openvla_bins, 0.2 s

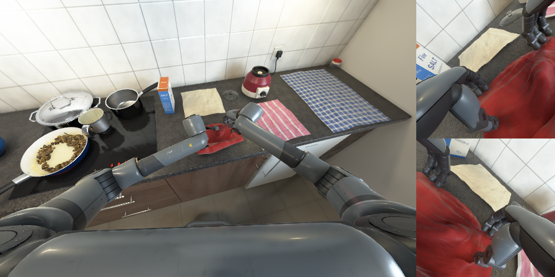R 120 -68 782, -1 56 83, -36 -77 52, 45, tips 17 16 124, 26 77 125, 6 78 125, -15 78 121. L -52 -33 758, 0 55 83, 14 83 -55, 56, tips 17 -11 123, 27 -83 124, 6 -83 124, -16 -83 121. Base. Head -2 55. Camera 1520, 0 -57 -82

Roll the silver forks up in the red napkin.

128 128 129 128 128 128 121 128 128 128 128 128 128 128 128 128 128 128 128 128 129 128 128 128 128 148 128 128 128 128 128 128 128 128 128 128 128 128 128 128 128 128 128
